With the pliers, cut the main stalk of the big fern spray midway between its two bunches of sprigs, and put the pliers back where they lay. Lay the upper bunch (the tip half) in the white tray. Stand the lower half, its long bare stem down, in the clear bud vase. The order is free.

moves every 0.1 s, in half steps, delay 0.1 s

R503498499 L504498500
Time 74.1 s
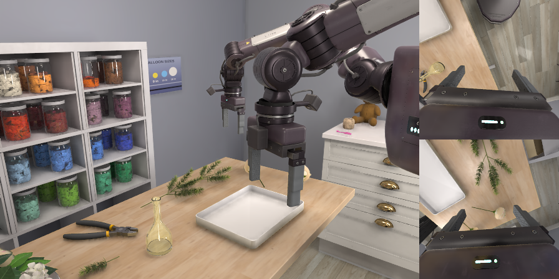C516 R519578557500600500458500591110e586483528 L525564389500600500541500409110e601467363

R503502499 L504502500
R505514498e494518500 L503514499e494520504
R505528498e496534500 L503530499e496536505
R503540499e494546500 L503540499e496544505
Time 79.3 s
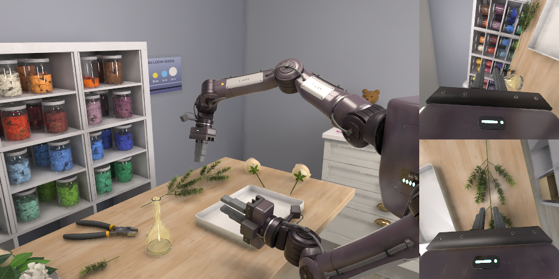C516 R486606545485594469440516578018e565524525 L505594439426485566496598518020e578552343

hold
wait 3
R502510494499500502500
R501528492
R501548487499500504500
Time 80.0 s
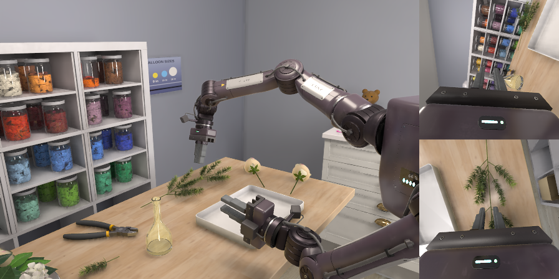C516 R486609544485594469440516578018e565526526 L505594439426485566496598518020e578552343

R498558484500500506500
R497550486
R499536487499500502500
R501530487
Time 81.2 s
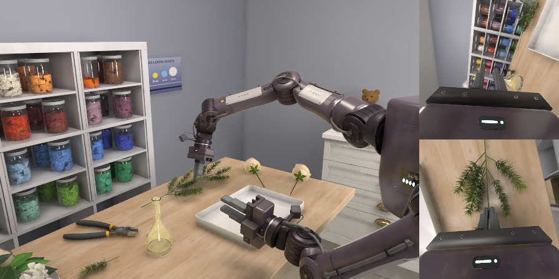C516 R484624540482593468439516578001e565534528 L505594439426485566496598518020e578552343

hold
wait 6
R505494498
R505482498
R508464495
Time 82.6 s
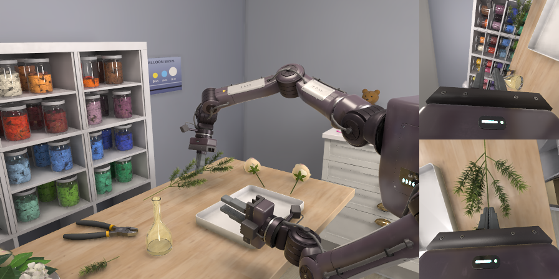C516 R489611533489593464436521573001e568526527 L505594439426485566496598518020e578552343

R561460419486478482500
R561460419486478482500
R555458414484480481500
R549456412483482478500
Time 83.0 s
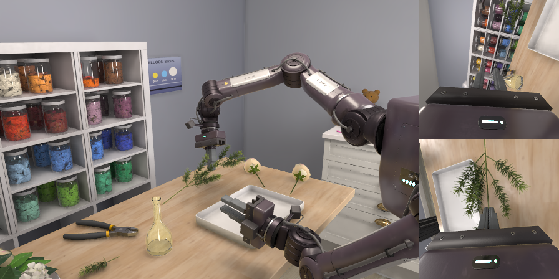C516 R501602515508588454429537560001e570518524 L505594440426485566496598518020e578552343

R539458410483484478500
R529458413483486478500
R522456416481488478500
R515458418480490479500
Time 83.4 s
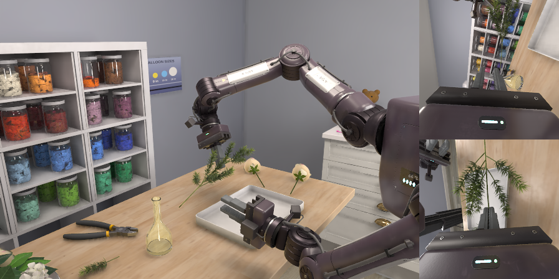C516 R507593497527579445431556546001e564511516 L505594439426485566496598518020e578552343

R509468437484494485500
R509478461491496490500
R507486481495498496500
R505494493
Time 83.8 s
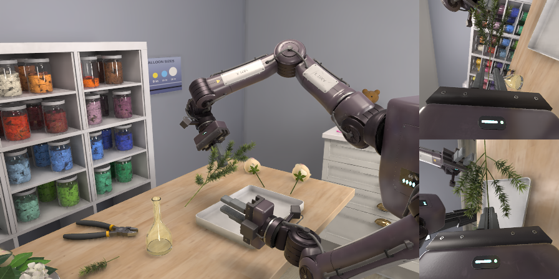C516 R508588487536572440434565539001e561509511 L505594439426485566496598518020e578552343

hold
R503498499500500500500
hold
hold
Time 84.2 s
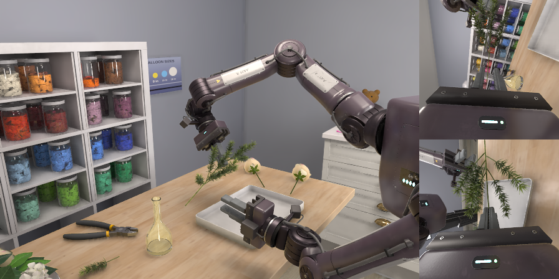C516 R508588487536571440434565538001e561510511 L505594440426485566496598518020e578552344

hold
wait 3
L489494511
L475490525499498497500
L463488539498498495500
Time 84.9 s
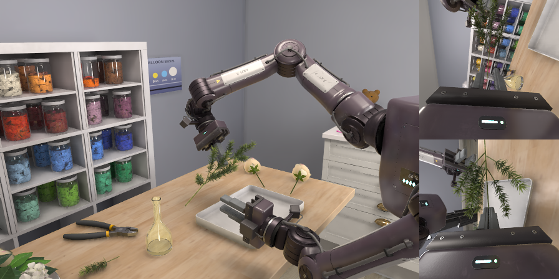C516 R508588487536571440434565538001e561510511 L503593441426485566496598518020e577552345

L456484547498498495500
R504498500 L461488541
L471492530499500497500
L479494522
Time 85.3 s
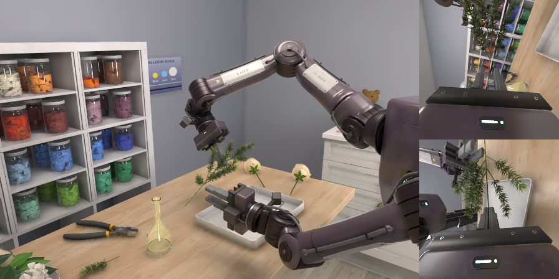C516 R508588487536571440434565538001e561510511 L493591451425488565499599516020e576554352

L482492519
L489496511
hold
hold
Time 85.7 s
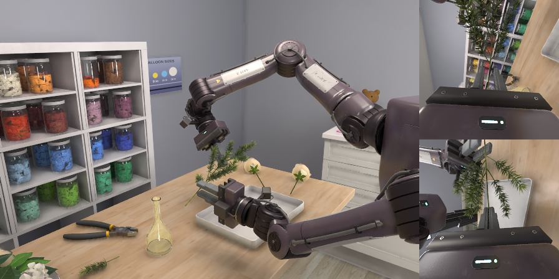C516 R508588487536571440434565538001e561510511 L489591454425489565499599516020e575555355

L503496497500500500480
L503496497
hold
hold
hold
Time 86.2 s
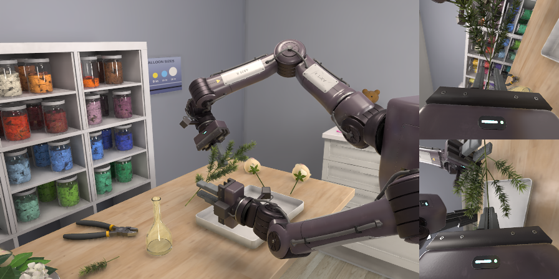C516 R508588487536571440434565538001e561510511 L489590454425489565500599516020e575555355

hold
hold
hold
hold
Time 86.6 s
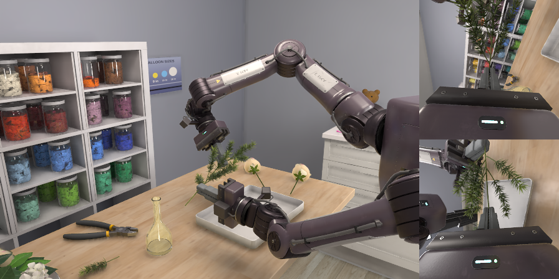C516 R508588487536571440434565538001e561510511 L489590454425489565500599516002e575555355

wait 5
R504498500500500500517
hold
hold
hold
R503498497
hold
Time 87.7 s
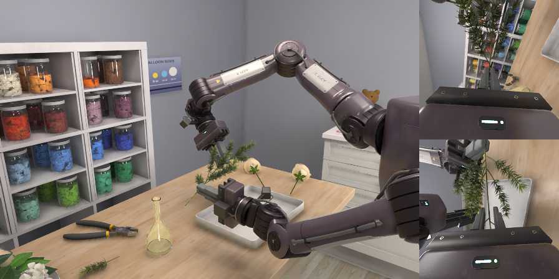C516 R508588487536571440435565538018e561509511 L489590454425489565499599516002e575555355

hold
hold
R503490503
R498476510
R491460518
